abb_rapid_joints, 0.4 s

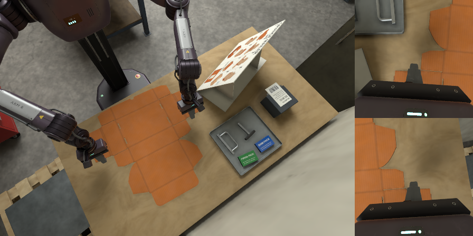R joints 94 37 -109 75 -61 -7 133, 653 -250 936, 34 -4 -94, -10 -100 0, 0. L joints 84 28 -90 56 -65 -10 110, 698 208 934, 34 -3 -94, -10 -99 0, 0. Torso joints 766. Base. Camera 905 -22 1786, -26 18 -95, 55 84 1
T_ROB_R: MoveAbsJ [93.9,37.2,-108.6,74.5,-60.7,-6.7,133.5], vmax, fine, tool0;
T_ROB_R: g_MoveTo 0.0;
T_ROB_L: MoveAbsJ [83.6,27.8,-90.4,56.1,-65.1,-10.5,110.2], vmax, fine, tool0;
T_ROB_L: g_MoveTo 0.0;
Set_torso [765.9];
Set_base [0.0,0.0,0.0];

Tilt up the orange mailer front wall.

T_ROB_R: MoveAbsJ [94.3,37.3,-108.3,74.7,-61.2,-6.6,133.5], vmax, fine, tool0;
T_ROB_L: MoveAbsJ [84.0,27.9,-90.4,56.4,-65.5,-10.4,110.4], vmax, fine, tool0;
Set_torso [758.4];
Set_base [-0.2,0.0,0.0];
